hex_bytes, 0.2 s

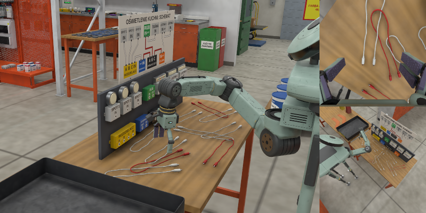R 35 613 1310, -6 100 7, -33 -9 94, 120. Base. Camera 729, 1 32 95, 100 -3 0

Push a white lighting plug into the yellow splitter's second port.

6E38798518AB6EF87E000800800800
